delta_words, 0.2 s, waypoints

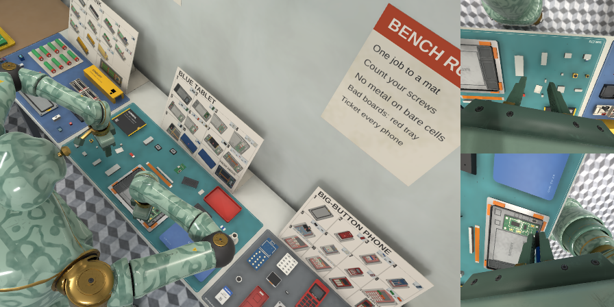R -99 1208 499, 0 100 0, -22 0 -98, 11. L -278 1197 740, 0 100 0, -59 0 81, 43. Base. Camera 1282, 13 84 53, 99 -15 0

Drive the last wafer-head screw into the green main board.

R right 1 near 1 ccw 29 close 11 L right 0 B500500500
